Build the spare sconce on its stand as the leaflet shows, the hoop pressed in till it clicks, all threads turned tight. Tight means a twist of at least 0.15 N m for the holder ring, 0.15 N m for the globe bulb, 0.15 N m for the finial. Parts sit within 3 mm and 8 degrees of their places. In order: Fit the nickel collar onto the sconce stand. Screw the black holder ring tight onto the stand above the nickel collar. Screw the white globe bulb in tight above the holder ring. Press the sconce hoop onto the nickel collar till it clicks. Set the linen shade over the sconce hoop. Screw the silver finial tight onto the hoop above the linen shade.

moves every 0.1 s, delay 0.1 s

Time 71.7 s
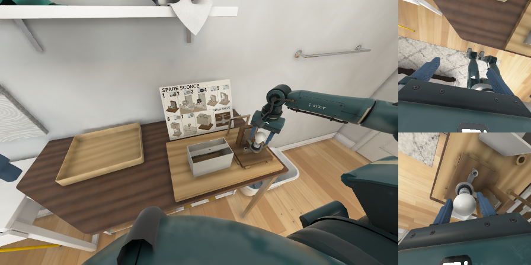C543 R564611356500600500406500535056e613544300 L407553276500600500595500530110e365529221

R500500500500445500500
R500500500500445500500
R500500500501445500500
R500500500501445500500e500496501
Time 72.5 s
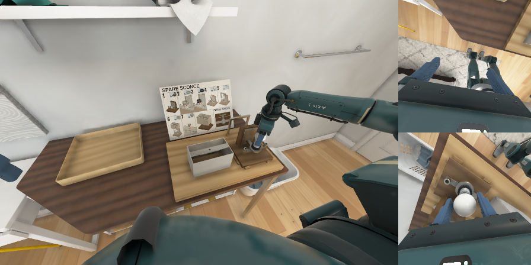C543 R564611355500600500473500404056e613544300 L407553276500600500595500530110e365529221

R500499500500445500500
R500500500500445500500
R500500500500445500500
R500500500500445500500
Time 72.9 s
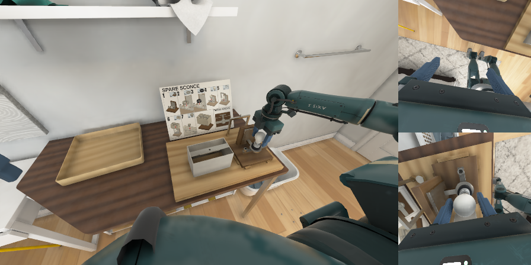C543 R564611355500600500553500415056e613545300 L407553276500600500595500530110e365529221

R500500500500449500500e500497501
R500500500500468500500
hold
hold
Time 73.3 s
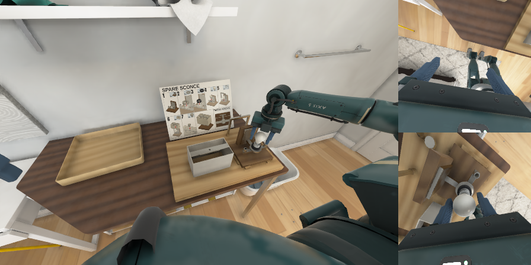C543 R564611356500600500591500459056e613544300 L407553276500600500595500530110e365529221

R500500500500500500500
hold
R500500500500500500483
hold
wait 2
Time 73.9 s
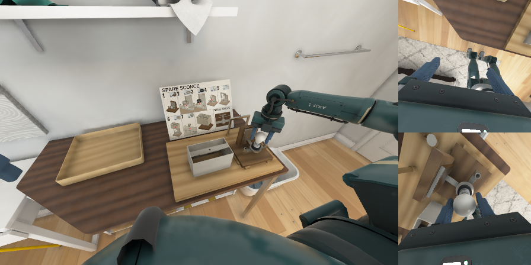C543 R564611356500600500591500460044e613544300 L407553276500600500595500530110e365529221

hold
hold
R500501500500504500494
R500501500500522500500
R500500500500541500500
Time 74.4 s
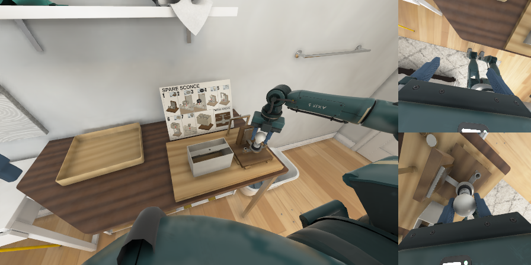C543 R564611356500600500589500454043e613544300 L407553276500600500595500530110e365529221

R500500500500550500500
R500500500500552500500
R500500500500552500500
R500500500500552500500
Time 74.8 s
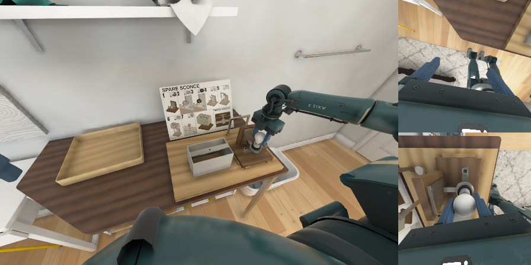C543 R564611356500600500534500406043e613545300 L407553276500600500595500530110e365529221

R500500500500552500500
R500500500500552500500e500497501
R500500500500552500500
R500500500500552500500
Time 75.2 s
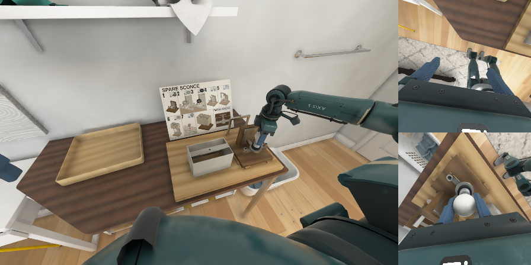C543 R564611356500600500458500409043e613544300 L407553276500600500595500530110e365529221

R500500500500552500500
R500500500500552500500
R500500500500552500500
R500500500500552500500
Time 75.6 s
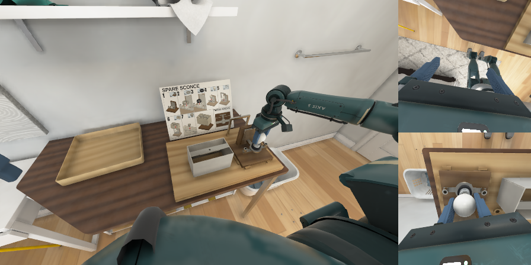C543 R564611355500600500406500466043e613545300 L407553276500600500595500530110e365529221

R500499500500553501500
R500499500500552501500e500497501
R500499500500552500500
R500499501500552500500
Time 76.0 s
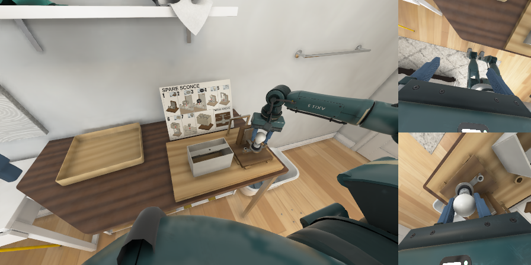C543 R564611355500600500409500542043e613544300 L407553275500600500595500530110e365529221

R500499500500552501500
R500499500501552500500
R501499500500552500500
R501499500500553500500
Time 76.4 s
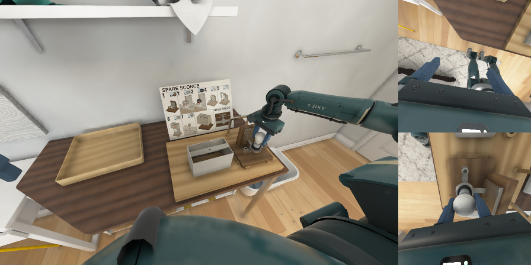C543 R564611355500600500466500594043e613545300 L407553276500600500595500530110e365529221

R500499500500552500500
R500499500500549500500e500496501
R500499500500531500500
hold
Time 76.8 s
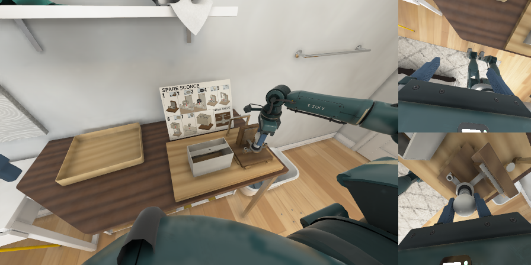C543 R564611355500600500537500593043e613544300 L407553276500600500595500530110e365529221

hold
hold
hold
R501498500
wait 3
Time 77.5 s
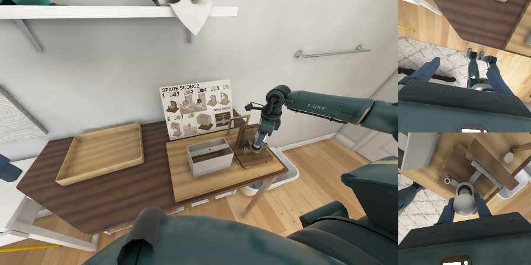C543 R564611355500600500540500592043e613544300 L407553275500600500595500530110e365529221

R500498501501493500513
R500499501501483500500
R500500500500466500500
R500502499499452500500
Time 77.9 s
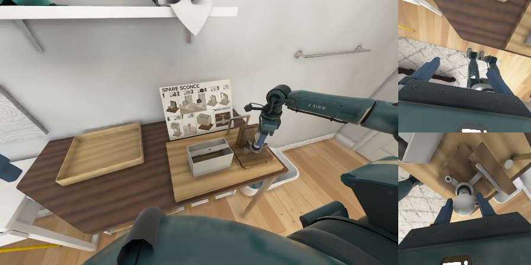C543 R564611356500600500513500599056e613544300 L407553276500600500595500530110e365529221

R500501499500447500500
R500500499500445500500
R500500500500444500500
R499500501500445500500
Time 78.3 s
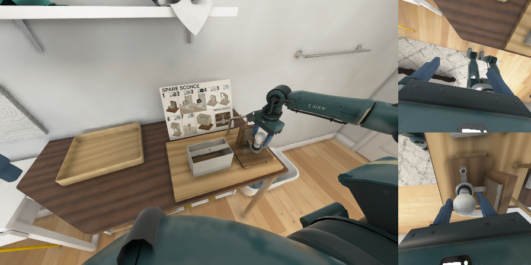C543 R564611356500600500437500578056e613545300 L407553276500600500595500530110e365529221

R500500500501445500500
R500500499501445500500e500496501
R500500500500445500500
R500500501500445500500
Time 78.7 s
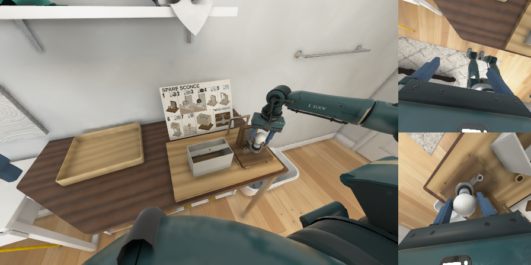C543 R564611356500600500400500506056e613544300 L407553276500600500595500530110e365529221

R500501500500445499500
R500500500500445500500
R500499500500445500500
R500500500500445500500
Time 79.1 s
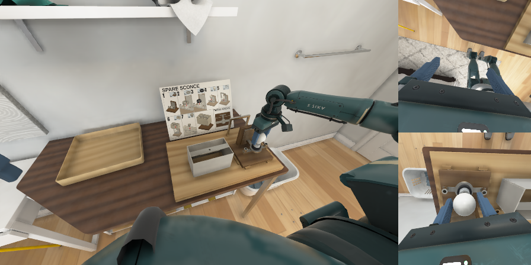C543 R564611356500600500428500430056e613545300 L407553276500600500595500530110e365529221

R500500499500445500500
R500500500500445500500
R500500500500445500500e500497501
R500500500500445500500
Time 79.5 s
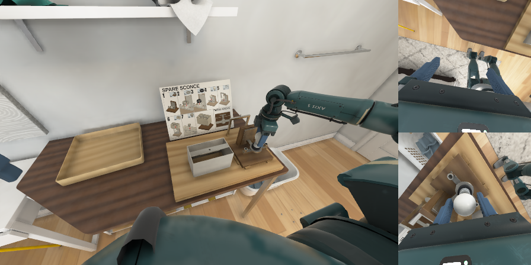C543 R564611356500600500503500400056e613544300 L407553276500600500595500530110e365529221

R500500500500445500500
R500501500500445500500
R500500500500446500500
R500499500500450500500
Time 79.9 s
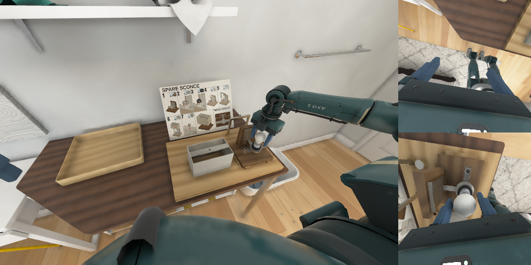C543 R564611356500600500576500435056e613544300 L407553276500600500595500530110e365529221

R500500500500468500500
R500500500500488500500
hold
R500500500
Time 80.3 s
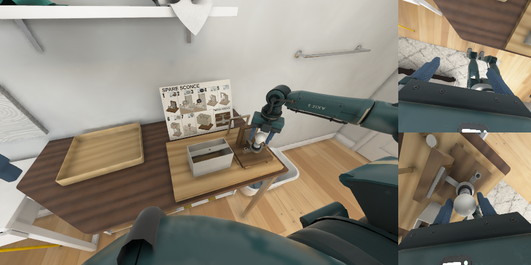C543 R564611356500600500591500459056e613545300 L407553276500600500595500530110e365529221

hold
hold
R500501500
hold
R500501500
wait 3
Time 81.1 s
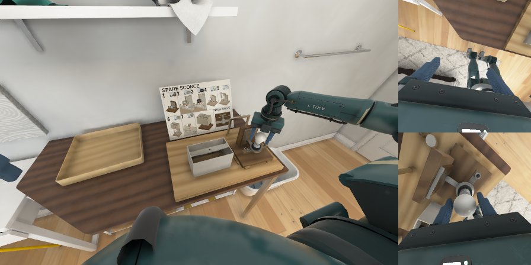C543 R564612356500600500591500459056e613545300 L407553276500600500595500530110e365529221

R500500500500500500483
hold
hold
hold
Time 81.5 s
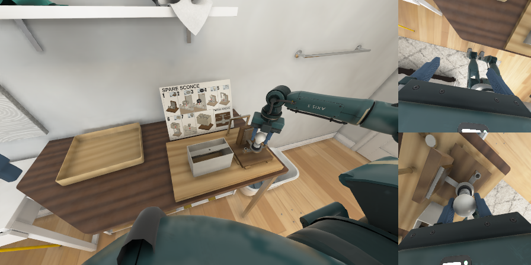C543 R564612356500600500591500459044e613545300 L407553276500600500595500530110e365529221

R500500500500511500500
R500500500500532500494
R500500500500547500500e500497501
R499500501500552500500
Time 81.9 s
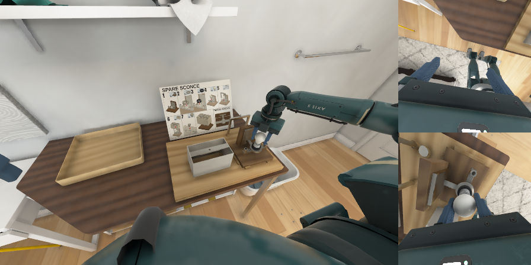C543 R564612355500600500567500426043e613544300 L407553276500600500595500530110e365529221

R499500501500552500500
R499500500500552500500
R499500501500552500500
R499500501500551500500
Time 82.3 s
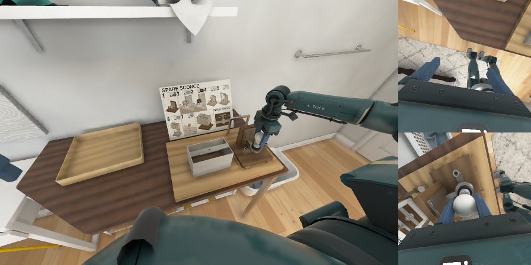C543 R564612355500600500495500400043e613545300 L407553276500600500595500530110e365529221

R499499501500552500500
R499499501500552500500
R499499501501552500500e500497501
R499499501501552500500
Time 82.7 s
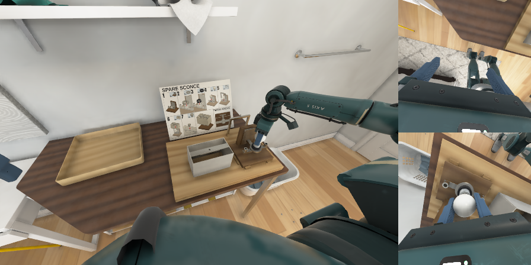C543 R564612355501600500426500433043e613544300 L407553276500600500595500530110e365529221

R499499501501552501500
R500499501500552500500
R500499501500552500500
R500499501500552500500
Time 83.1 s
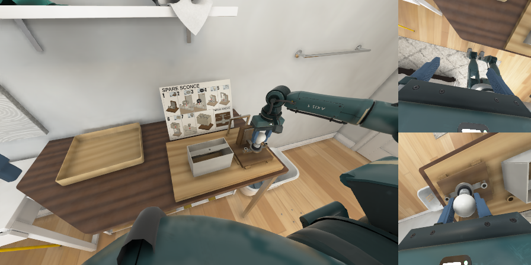C543 R564612355500600500400500505043e613545300 L407553276500600500595500530110e365529221

R500499501501552500500
R500499501500552500500
R500499501500552500500e500496501
R500499501500552500500
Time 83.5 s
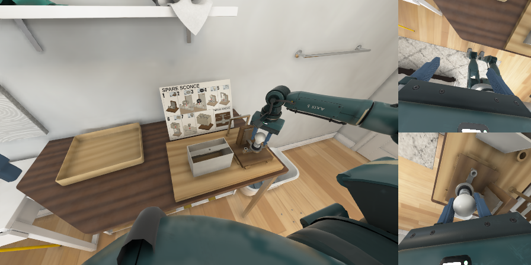C543 R564612355500600500433500574043e613545300 L407553276500600500595500530110e365529221

R500499501501552500500
R500498501501552500500
R500498501500552500500
R500498501500553500500
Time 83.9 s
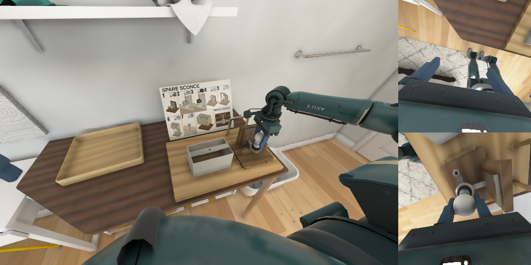C543 R564612355500600499504500600043e613545300 L407553275500600500595500530110e365529221

R500498500501541500500
R500498500501520500500
hold
hold
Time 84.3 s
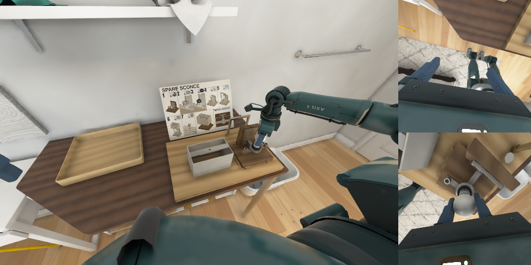C543 R564612355500600500540500592043e613545300 L407553275500600500595500530110e365529220

hold
hold
R500497500
R500496500
hold
R500496500
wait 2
R500497500501492500513
R500498500501482500500
R500499499500467500500
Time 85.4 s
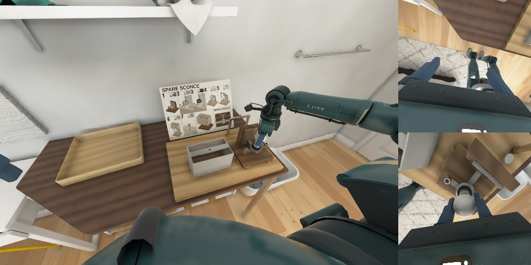C543 R564611356500600500532500595052e613545300 L407553276500600500595500530110e365529221

R500502499500453500500
R500502500500446500500
R500500500500444500500e500497501
R500500500500444500500
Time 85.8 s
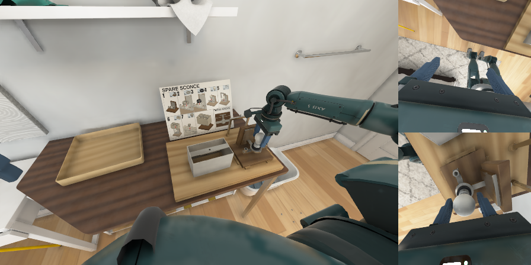C543 R564612356500600500463500593056e613545300 L407553276500600500595500530110e365529221

R500500500500445500500
R500501499500446499500
R500500500501445500500
R500500500500445500500
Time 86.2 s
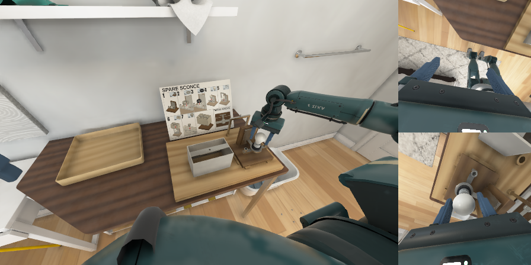C543 R564612356500600500407500536056e613545300 L407553276500600500595500530110e365529221

R500500500500445500500
R500500500500445500500e500497501
R500500500500445500500
R500499500500445500500
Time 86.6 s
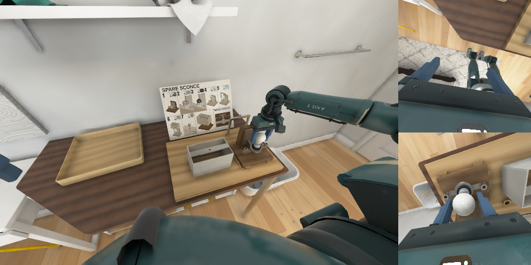C543 R564611356500600500411500455056e613544300 L407553276500600500595500530110e365529221

R500500500500445500500
R500500500500445500500
R500500500500445500500
R500500500500445500500
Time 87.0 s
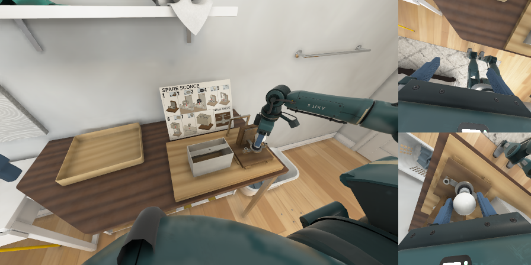C543 R564611356500600500473500404056e613545300 L407553276500600500595500530110e365529221

R500500500500445500500e500496501
R500500500500445500500
R500500500500445500500
R501500500500445500500
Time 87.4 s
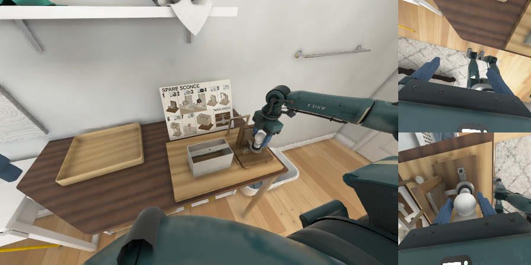C543 R564612356500600500553500415056e613544300 L407553276500600500595500530110e365529221

R501500500500449500500
R500500500500468500500
hold
R499500500500498500500
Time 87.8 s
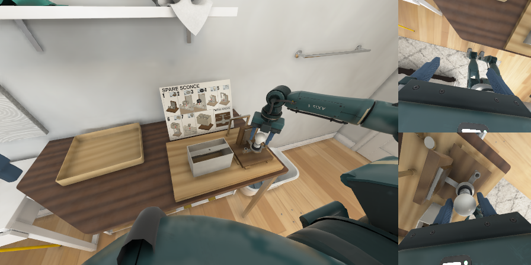C543 R564612356500600500591500459056e613544300 L407553276500600500595500530110e365529221

R500500500
R500500500
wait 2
R500501500
R500502500
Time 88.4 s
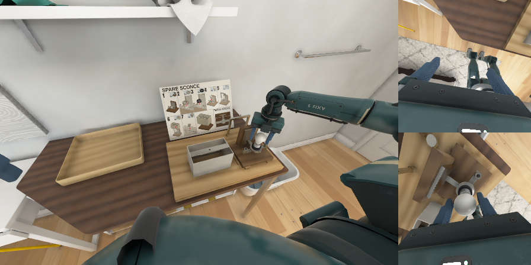C543 R564612356500600500591500460056e613544300 L407553276500600500595500530110e365529221

hold
hold
hold
R500500500500500500483
hold
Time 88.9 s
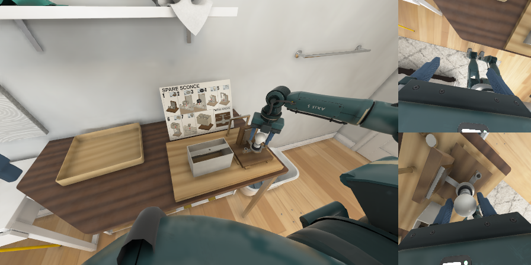C543 R564612356500600500591500459056e613545300 L407553276500600500595500530110e365529221

hold
hold
hold
hold
R499500500500510500494
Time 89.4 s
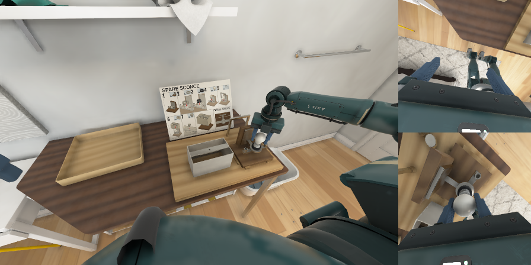C543 R564612356500600500591500459044e613545300 L407553276500600500595500530110e365529221

R499500500500530500500
R499500500500546500500
R499500500500552500500
R499500501500552500500
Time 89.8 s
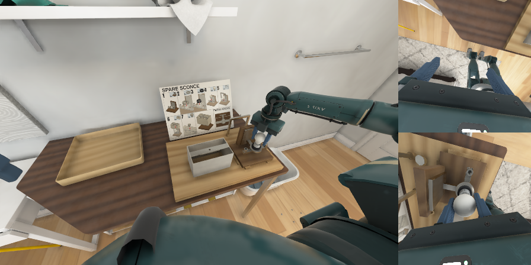C543 R564612356500600500553500415043e613545300 L407553276500600500595500530110e365529221

R499500501500552500500e500497501
R499500501500553500500
R498500501500553500500
R498500501500552501500
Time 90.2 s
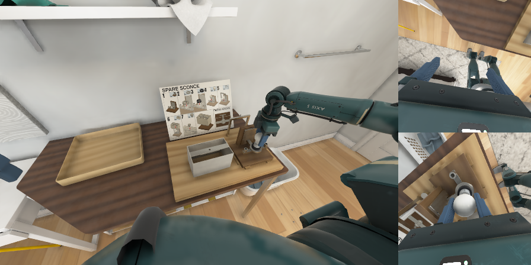C543 R564612356501600500478500402043e613545300 L407553276500600500595500530110e365529221

R499499501500553501500
R499499501500553500500
R499499501500552500500
R499500501500552500500
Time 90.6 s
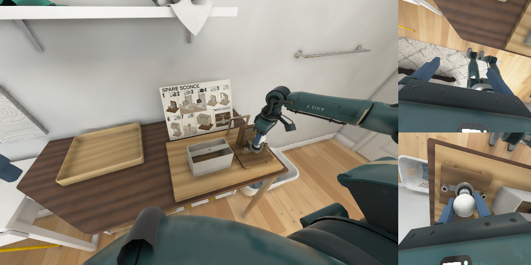C543 R564612356500600500415500447043e613545300 L407553276500600500595500530110e365529221

R499499501501552500500e500497501
R499499501501553500500
R499499501500553500500
R499499501500553501500
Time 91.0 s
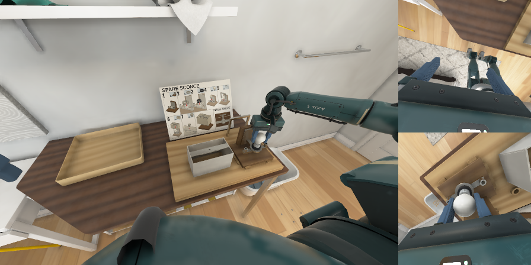C543 R564612355500600500403500522043e613545300 L407553276500600500595500530110e365529221

R499499501500553501500
R499499501501552500500
R499499501501553500500
R499498501500553500500
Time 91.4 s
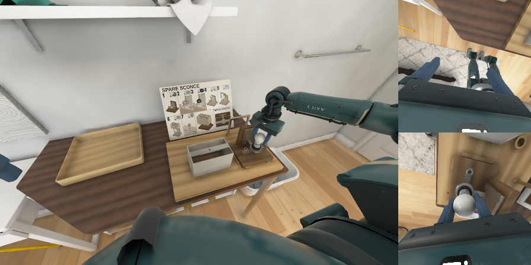C543 R564612355500600500447500585043e613545300 L407553276500600500595500530110e365529221

R499498501500552500500e500497501
R500498501501543500500
R500498501500523500500
R500499500
